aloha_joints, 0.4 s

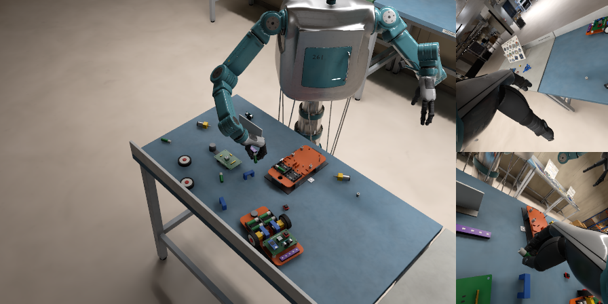R joints 29 45 -25 75 89 -86 -88, 418 -325 75, 0 4 -100, -5 100 4, 9, tips 15 34 125, 23 58 125, 6 58 126. L joints 44 38 -15 122 41 -110 32, 467 279 327, 0 0 -100, -100 0 0, 96, tips 15 12 123, 21 -106 124, 4 -106 125. Torso joints 430. Base. Camera 1754 -497 1389, -72 3 -69, 5 100 0
[0.776, 0.671, -0.264, 2.129, 0.719, -1.921, 0.565, 1.00, 0.015, 0.012, 0.123, 0.021, -0.106, 0.124, 0.004, -0.106, 0.125, 0.509, 0.784, -0.436, 1.316, 1.546, -1.506, -1.541, 0.09, 0.015, 0.034, 0.125, 0.023, 0.058, 0.125, 0.006, 0.058, 0.126, 0.430, 0.000, 0.000, 0.000]

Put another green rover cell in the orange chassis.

[0.776, 0.671, -0.263, 2.130, 0.720, -1.921, 0.565, 1.00, 0.015, 0.012, 0.123, 0.021, -0.106, 0.124, 0.004, -0.106, 0.125, 0.696, 0.618, -0.587, 1.211, 1.479, -1.659, -1.684, 0.00, 0.014, 0.048, 0.120, 0.023, 0.053, 0.124, 0.006, 0.050, 0.123, 0.430, 0.000, 0.000, 0.000]
